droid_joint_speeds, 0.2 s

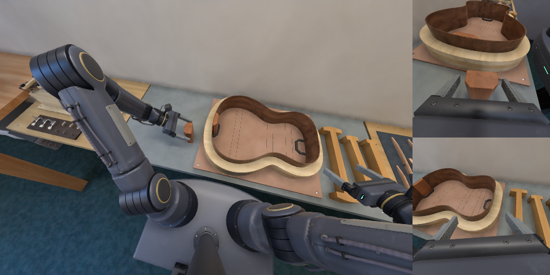R joints 62 -6 -13 126 56 64 47, 289 -415 1051, 77 28 -58, 34 -94 0, 110. L joints 18 32 -14 115 50 59 31, 397 193 931, 14 -81 -57, -99 -17 0, 96. Torso joints 537. Base. Head 13 60. Camera 36 15 1534, 49 12 -87, 23 -97 0

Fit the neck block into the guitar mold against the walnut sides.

[0.00, 0.00, 0.00, 0.00, 0.00, 0.00, 0.00, 0.00, 0.01, 0.01, 0.00, 0.01, 0.00, -0.01, -0.01, 0.49, 0.000, 0.000, 0.000, 0.00, 0.00, 0.00]
